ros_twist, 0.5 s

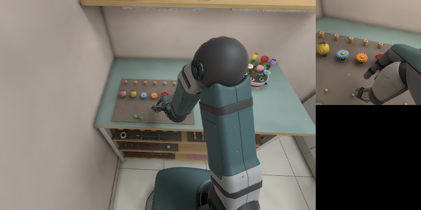R 479 253 84, 7 52 -85, 99 -13 1, 12, tips 16 28 124, 15 66 125, 7 43 74. Camera 11 183 790, 56 8 -82, 14 -99 0

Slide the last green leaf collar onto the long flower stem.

twist: {linear: {x: -0.038, y: 0.144, z: -0.040}, angular: {x: -0.06, y: 0.00, z: 0.32}}
gripper: {position: 0.012}
thumb: {thumb_x: 0.000, thumb_y: 0.000, thumb_z: 0.000}
index: {index_x: 0.000, index_y: 0.000, index_z: 0.000}
middle: {middle_x: 0.000, middle_y: 0.000, middle_z: 0.000}
